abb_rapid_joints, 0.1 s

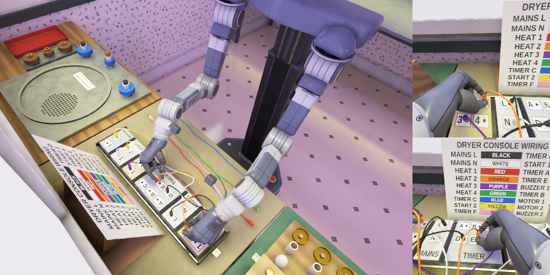R joints -16 31 -1 75 5 -58 45, 625 12 85, 13 55 -82, 96 -27 -2, 0, tips 14 38 124, 16 59 126, 7 45 63, -10 43 57, -22 41 52. L joints 7 37 8 67 21 -62 13, 671 217 85, 18 -52 -83, -94 -33 1, 0, tips 15 -37 125, 16 -58 126, 7 -45 64, -10 -43 57, -21 -42 52. Torso joints 575. Base. Camera 883 437 920, -47 -41 -78, -71 70 7
T_ROB_R: MoveAbsJ [-16.4,31.0,-1.4,75.2,4.5,-58.2,44.9], vmax, fine, tool0;
T_ROB_R: g_MoveTo 0.0;
T_ROB_R: Set_thumb [14.0,37.5,124.4];
T_ROB_R: Set_index [16.3,58.7,126.1];
T_ROB_R: Set_middle [6.8,45.2,63.5];
T_ROB_R: Set_ring [-10.0,42.8,57.3];
T_ROB_R: Set_little [-21.6,41.4,52.0];
T_ROB_L: MoveAbsJ [6.7,36.7,7.9,67.1,20.9,-62.5,13.4], vmax, fine, tool0;
T_ROB_L: g_MoveTo 0.0;
T_ROB_L: Set_thumb [15.1,-37.0,124.9];
T_ROB_L: Set_index [16.4,-58.4,126.3];
T_ROB_L: Set_middle [6.8,-45.3,63.6];
T_ROB_L: Set_ring [-10.1,-42.9,57.0];
T_ROB_L: Set_little [-21.4,-41.7,51.7];
Set_torso [574.8];
Set_base [0.0,0.0,0.0];

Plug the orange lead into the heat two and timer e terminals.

T_ROB_R: MoveAbsJ [-16.5,30.7,-1.4,75.4,4.2,-57.8,45.3], vmax, fine, tool0;
T_ROB_R: Set_thumb [15.9,46.6,121.6];
T_ROB_R: Set_index [17.6,48.7,123.0];
T_ROB_R: Set_middle [6.8,45.2,63.6];
T_ROB_R: Set_ring [-10.2,43.0,56.8];
T_ROB_R: Set_little [-21.5,41.7,51.8];
T_ROB_L: MoveAbsJ [6.7,36.4,8.0,67.3,21.5,-62.2,13.2], vmax, fine, tool0;
T_ROB_L: Set_thumb [16.9,-46.2,122.3];
T_ROB_L: Set_index [17.6,-49.3,123.3];
T_ROB_L: Set_ring [-10.2,-43.0,56.8];
T_ROB_L: Set_little [-21.0,-41.7,51.8];
